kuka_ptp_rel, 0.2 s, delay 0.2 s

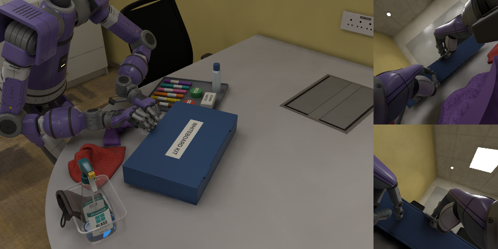R joints 6 18 -21 118 -99 -27 104, 464 -141 91, 87 -1 -49, 49 0 87, 1, tips 16 37 123, 20 53 125, 4 54 124, -12 51 120. L joints 64 36 -95 116 -42 -61 91, 425 -27 15, 52 -25 -82, -73 36 -58, 0, tips 32 -78 94, 29 -114 121, 6 -40 64, -10 -38 59. Torso joints 398. Base. Camera 966 -1146 847, -28 78 -56, 95 32 -4

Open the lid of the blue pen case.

R: GRIP(0.0)
L: PTP_REL {A1 -0.39, A2 -0.30, A3 -0.01, A4 -0.83, A5 -0.60, A6 0.33, A7 0.45}
L: SET_index({index_x -1.0, index_y 0.4, index_z 0.3})
